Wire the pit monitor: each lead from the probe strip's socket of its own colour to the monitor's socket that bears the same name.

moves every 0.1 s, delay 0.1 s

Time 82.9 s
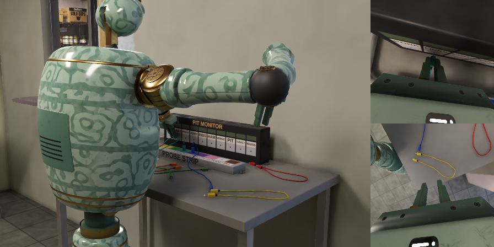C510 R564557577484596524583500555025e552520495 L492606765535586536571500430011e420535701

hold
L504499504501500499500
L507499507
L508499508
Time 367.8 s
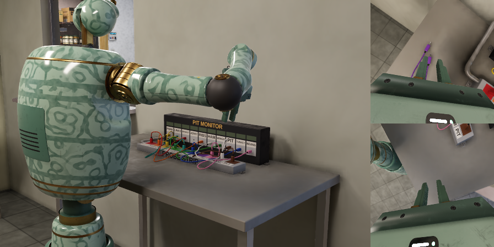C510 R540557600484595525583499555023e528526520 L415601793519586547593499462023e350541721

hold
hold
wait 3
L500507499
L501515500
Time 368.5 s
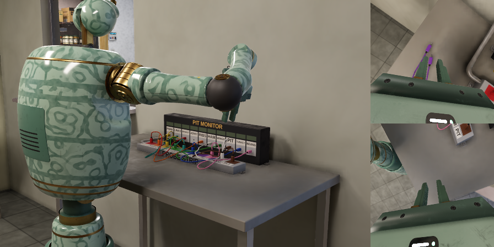C510 R540557600484595525583499555023e528526520 L415601794519586547593500462023e350541721

L501525500
L501529501
L500527500
L501520500500500500500
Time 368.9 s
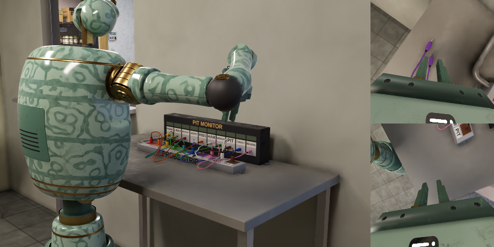C510 R540558600484595525583499555023e528526520 L415611794519586547593499463023e353545720

L500516499
L500513499
L499509500
L500504500
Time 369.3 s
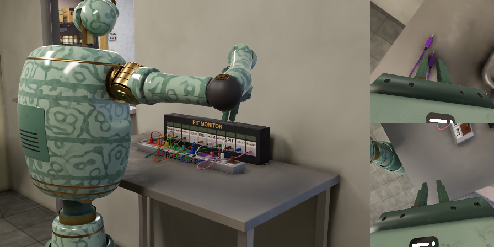C510 R540557600484595525583499555023e528526520 L416618794519586546593499463023e355549720

L500503500
hold
L500503500499500500477
hold
hold
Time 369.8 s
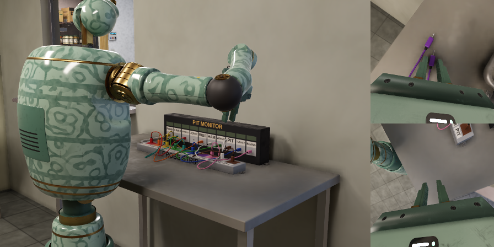C510 R540558600484595525583499555023e528526520 L416619794519586547593499463023e356549720

hold
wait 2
L501496500
L502488499e497491502
L504473498500501500500
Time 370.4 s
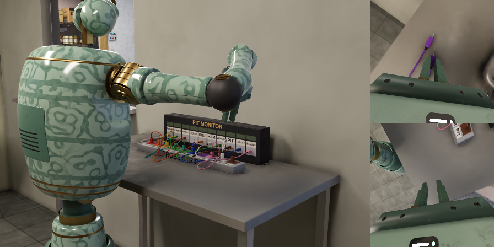C510 R540558600484595525583499555023e528526520 L416617794519587546593499463011e355547720

L507462496
L513455492500502500500
L517452490500503500500
L520451488499504500500
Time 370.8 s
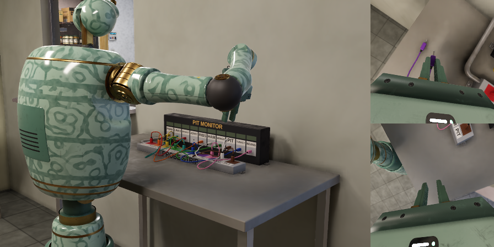C510 R540557600484595525583499555023e528526520 L421599791521586546592499460011e353541721

L522453486499504501500
L528458483500505500500
L533463479500505500500
L538472475499505500500
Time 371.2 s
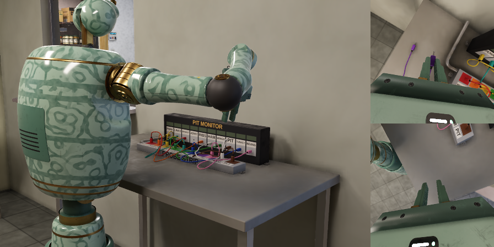C510 R540557600484595525583499555023e528526520 L430583785523587544589500454011e354537723

L541481472499504500500
L543488471500504500500e526498506
L544492469500505500500e529498506
L545493469500505500500
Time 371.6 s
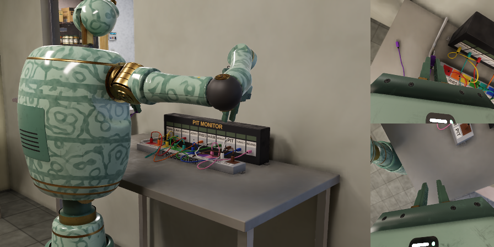C510 R540558600484595525583499555023e528526520 L450575771526587542585500448011e367536726

L544494469500504500500
L544495470500504500500
L545497470500504499500
L545501470500504499500
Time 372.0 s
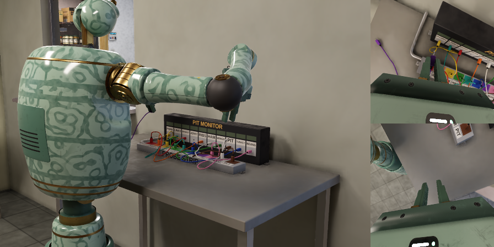C510 R540557600484595525583499555023e528526520 L467573759528587541582500443011e378536727

L545504470500505500500
L545508471500505500500
L545510473500504499500
L544515474500504499500
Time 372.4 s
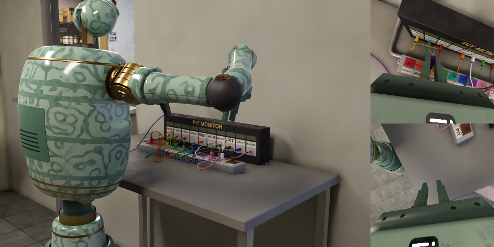C510 R540558600484595525583499555023e528526520 L489576745531587538578500438011e400539723

L542520477501505499500
L536530485501505499500
L528538493500505499500
L517540501500504499500
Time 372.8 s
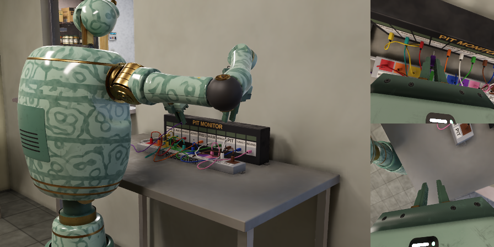C510 R540558600484595525583499555023e528526520 L503586738533587537574500433011e411543718

L509536506501503499500
L505531507501502500500
L503526506e505507493
L503520505
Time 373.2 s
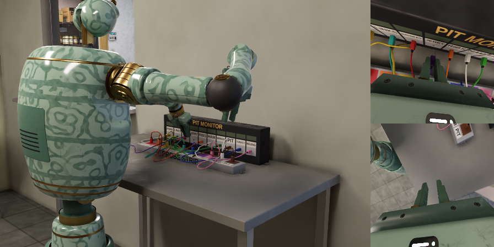C510 R540557600484595525583499555023e528526520 L508602741535587536572500430011e417550712

L502515505
L501509502
L500502501
hold
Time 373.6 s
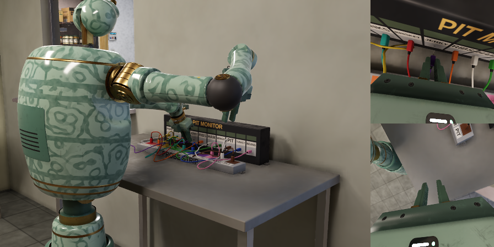C510 R540558600484595525583499555023e528526520 L509606742535586536572500430011e418551711

hold
hold
hold
hold
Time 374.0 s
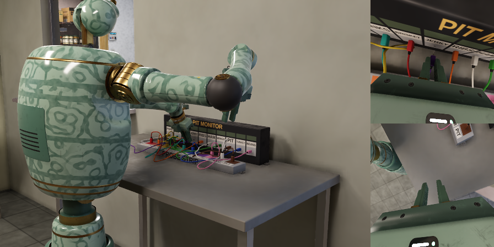C510 R540558600484595525583499555023e528526520 L509606742535586536572500430011e418551711

hold
hold
hold
L499499500500501500500
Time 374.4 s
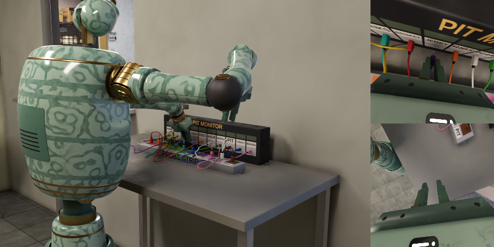C510 R540558600484595525583499555023e528526520 L509606742535586536572500430011e418551711

hold
hold
L502500502
L503500504500501499500
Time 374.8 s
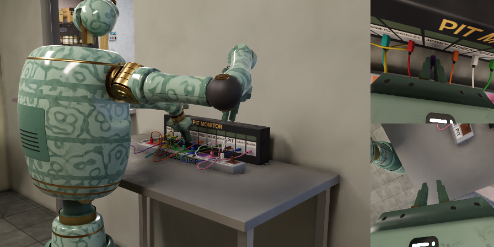C510 R540558600484595525583499555023e528526520 L509606742535587536571500430011e418551711

L503500504
L503500504
L504499504
L505499504
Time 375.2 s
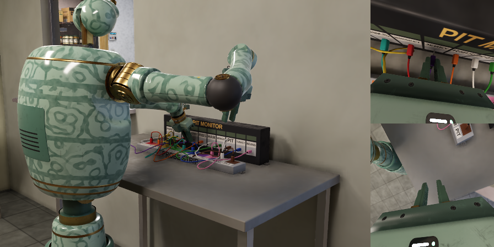C510 R540557600484595525583499555023e528526520 L511606744536586535571499429011e419551710

L505499505
L505500506
L504500504
hold
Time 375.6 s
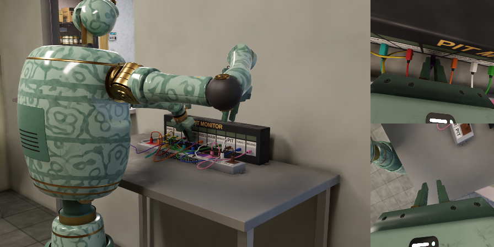C510 R540557600484595525583499555023e528526520 L512606746536587535571500429011e423550708

hold
hold
L500499501500500500510
L499499499500500500507
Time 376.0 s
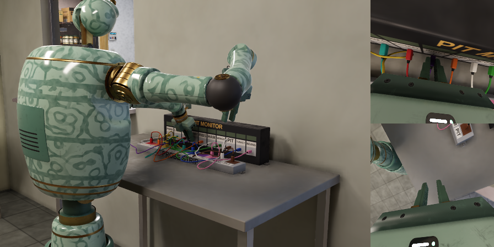C510 R540557600484595525583499555023e528526520 L512606746536587535571500429012e423550708

L496500496
L493501493
L490501491501500499500
L490501490
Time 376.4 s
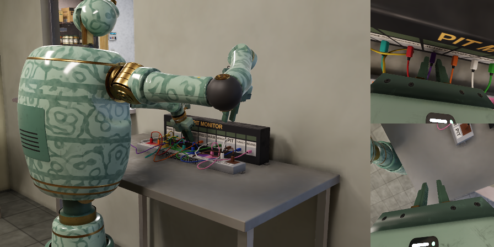C510 R540557600484595525583499555023e528526520 L511606744536587535571500429018e421551709

L493500493
hold
hold
L500500500500500500491
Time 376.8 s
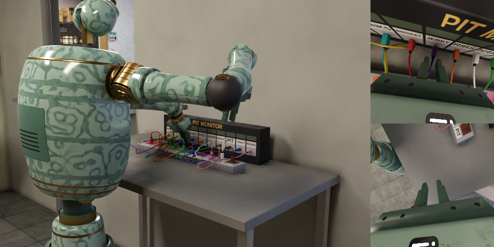C510 R540558600484595525583499555023e528526520 L508606742536586536571500429018e416552711

hold
hold
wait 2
L502499502
L505499505
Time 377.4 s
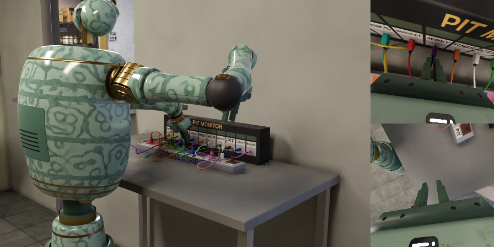C510 R540558600484595525583499555023e528526520 L508606742536586536571500429008e416552711

L506499506501500499500
L507499508
L507500508
L507499509
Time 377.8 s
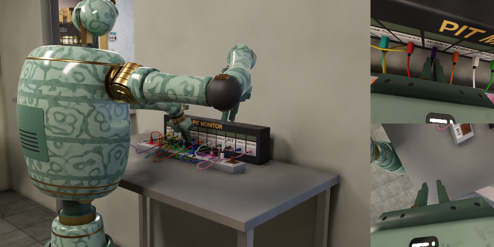C510 R540557599484595525583499556023e528526520 L509606743536586536570500429008e419552710

hold
L507499509502500498500
hold
hold
L504500507502500498492
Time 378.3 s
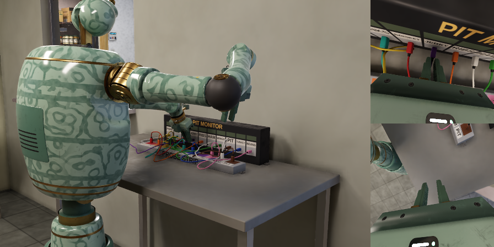C510 R539557599484595525583499555023e528526520 L510606743536586535570500429008e420551710

L502499504
L501500502
L500502500501500499520
hold
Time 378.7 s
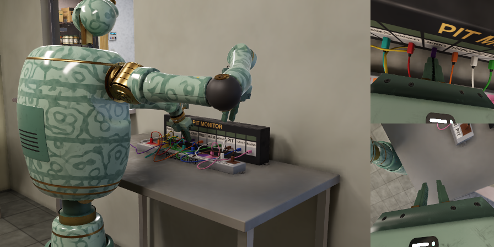C510 R540557600484595525583499555023e528526520 L509605743536586536570500429003e418552711

hold
hold
L499498499
L499493499
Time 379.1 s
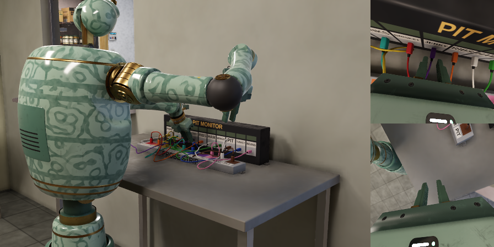C510 R540557600484595525583499555023e528526520 L510606743537585537570500429023e418552711

L498484499e497491506
L496471497499498500500e495486509
L494461495499495500500e495483510
L488455494498490501500e495482509
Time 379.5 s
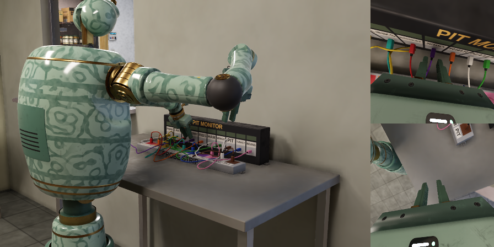C510 R540558600484595525583499555023e528526520 L509599742537585537571500430023e416549713

L481455495496486502500e494480509
L470466506496483502500e486482512
L460482519497482502500
L454496529497482502500
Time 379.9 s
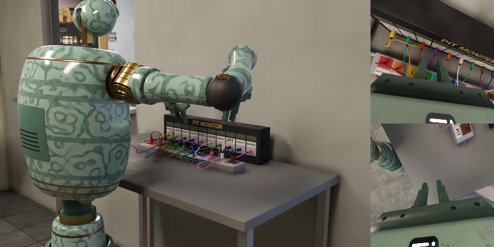C510 R540558600484595525583499555023e528526520 L501582741528587539583498444023e412541718

L453504532497483501500
L453507533498484501500
L453507533499484502500
L453507533499484502500
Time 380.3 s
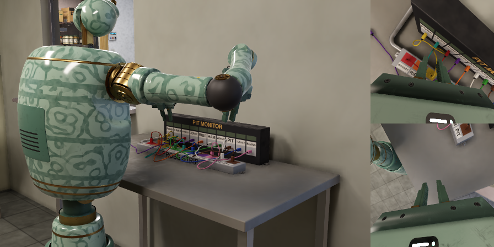C510 R540558600484595525583499555023e528526520 L481583754517589542594498466023e400540723

L454507533500484501500
L454507534501484501500
L453507533501484501500
L454507533501485501500
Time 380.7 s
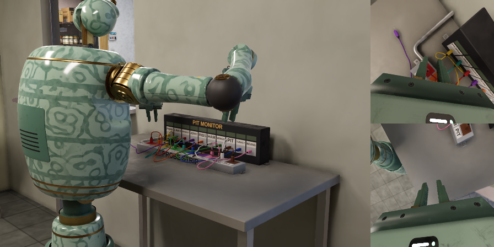C510 R540557600484595525583499555023e528526520 L462586769505590544599499490023e389541725

L454508533502485501500e481497502
L455511532502484501500
L456515531503484500500
L462521527503485500500
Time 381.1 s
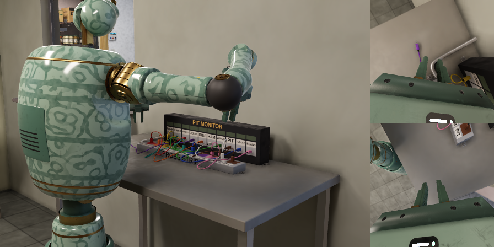C510 R540557600484595525583499555023e528526520 L442590783494589545599500513023e381540726

L469523521503487500500
L479520514503490501500
L487515508502494501500
L495507503501497500500
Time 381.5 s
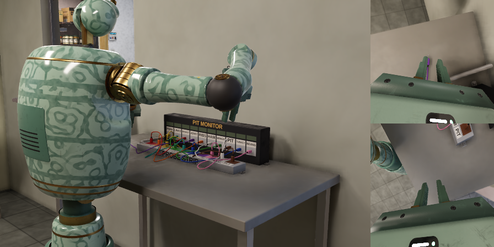C510 R540558600484595525583499555023e528526520 L429599793485587546595500532023e379544725

L498502501
hold
hold
hold
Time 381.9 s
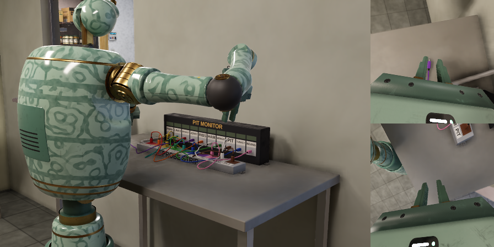C510 R540557600484595525583499555023e528526520 L427601794483587547594499535023e379544725

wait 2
L500506498500498500500
L501514496500495500500
L502524494501492500500
L502529493501491500500
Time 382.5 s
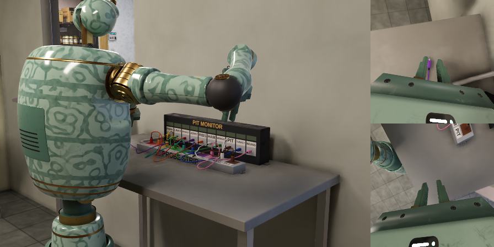C510 R540557600484595525583499555023e528526520 L428604794482587546593499538023e380546724

L501526494500493500500
L500520496500495500500
L500515498
L500513499
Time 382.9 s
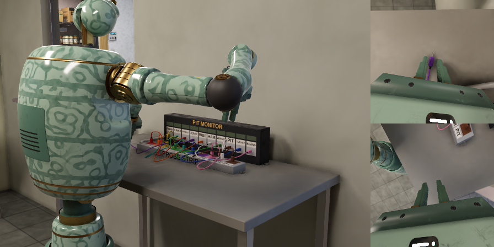C510 R540558600484595525583499555023e528526520 L428615791477587544588499548023e386551723

L500508500
L500504500
hold
hold
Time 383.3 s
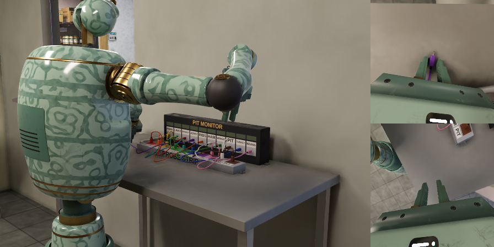C510 R540557600484595525583499555023e528526520 L428619791476586544588499548023e388552722

L499502500500500500477
hold
hold
hold
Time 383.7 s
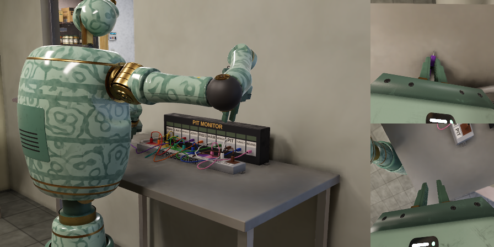C510 R540558600484595525583499555023e528526520 L428619791476586545588499548011e388552722

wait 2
L500496500
L500487499499501500500
L500473497499505501500e486486506
L502464493498509502500e481482507
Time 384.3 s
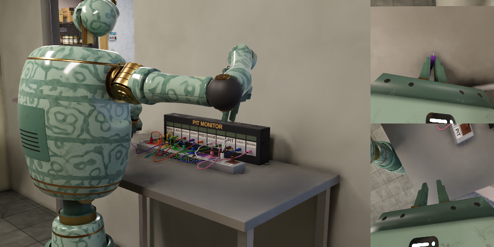C510 R540558600484595525583499555023e528526520 L429615791477587544588500547011e386551722

L503465489498513503500
L504470487497516504500
L505473487497518505500
L505475486497518505500
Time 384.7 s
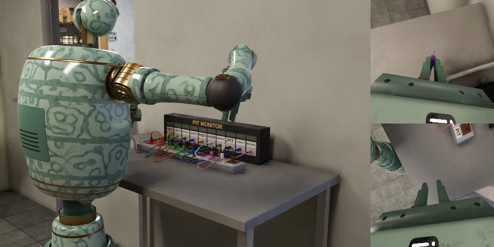C510 R540558600484595525583499555023e528526520 L430601786482587546596505527011e378545725

L504476485498518505500
L504476486498518505500
L505476486498518506500
L505477486499518506500
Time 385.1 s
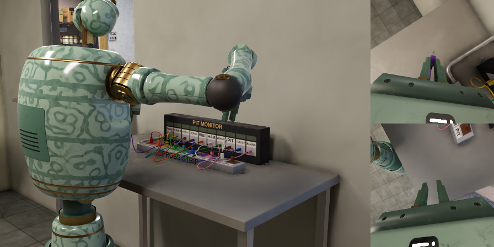C510 R540557600484595525583499555023e528526520 L432590779489587548599514497011e371540726

L505477486499518505500
L504476485499518505500
L504476485500518506500
L505477486500518506500
